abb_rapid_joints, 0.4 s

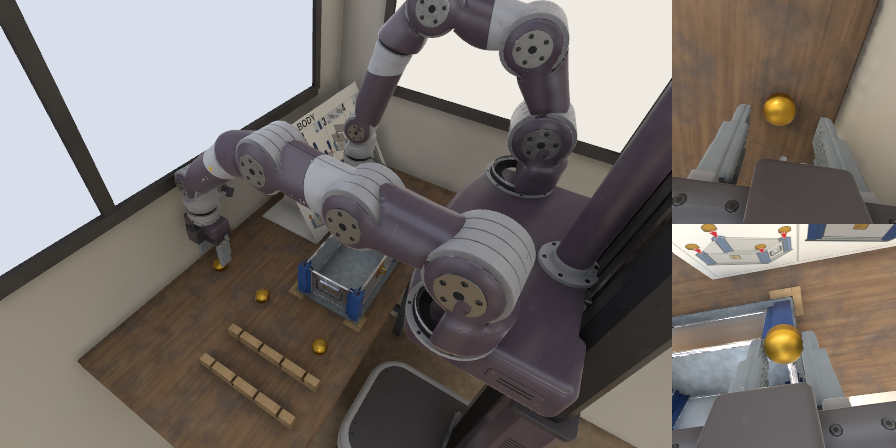R joints -10 26 41 97 -1 16 9, 393 -130 119, 0 0 -100, 2 -100 0, 33. L joints -4 89 -13 56 -1 49 94, 608 157 51, 0 1 -100, 100 0 0, 58. Torso joints 838. Base. Camera 66 523 756, 35 -62 -70, -84 -54 5
T_ROB_R: MoveAbsJ [-10.1,26.2,40.7,97.4,-0.5,15.7,9.2], vmax, fine, tool0;
T_ROB_R: g_MoveTo 32.7;
T_ROB_L: MoveAbsJ [-3.6,89.0,-13.1,55.7,-0.9,48.5,94.3], vmax, fine, tool0;
T_ROB_L: g_MoveTo 58.2;
Set_torso [838.3];
Set_base [0.0,0.0,0.0];

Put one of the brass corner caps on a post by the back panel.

T_ROB_R: MoveAbsJ [-10.4,27.7,41.4,96.7,-1.6,14.4,10.5], vmax, fine, tool0;
T_ROB_R: g_MoveTo 47.9;
T_ROB_L: MoveAbsJ [-3.6,89.1,-13.2,55.5,-0.9,48.7,94.3], vmax, fine, tool0;
Set_base [-0.1,-0.1,0.0];
